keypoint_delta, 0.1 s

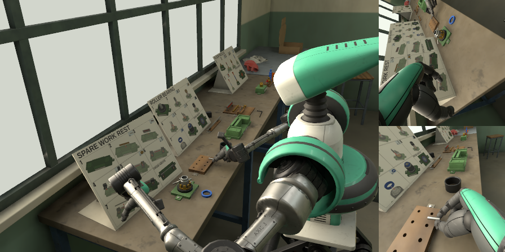R 94 751 1255, -62 70 34, 44 -5 90, 0, tips 15 36 124, 17 54 126, 6 44 69, -10 41 61, -21 40 55. L -196 635 773, -40 91 12, -41 -6 -91, 39, tips 15 -10 125, 15 -83 126, 6 -44 74, -10 -40 66, -22 -39 59. Base. Camera 782, -1 42 91, 100 3 0

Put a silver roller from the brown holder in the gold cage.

R501477499t501504499i501496499m500500500r500500500l500500500 L500500500502500504498500496t500500500i500499500m500500500r500500499l501500499 B500500500
